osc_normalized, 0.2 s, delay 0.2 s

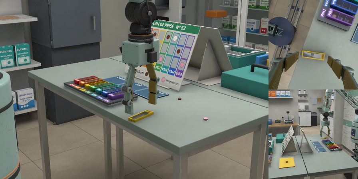R 623 -27 52, 0 0 -100, 98 21 0, 125. Base. Camera -242 -1112 546, 58 76 -30, 79 -61 -1

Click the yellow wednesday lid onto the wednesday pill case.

[-0.002, 0.003, -0.048, 0.000, 0.000, 0.000, -0.42, 0.000, 0.000, 0.000]
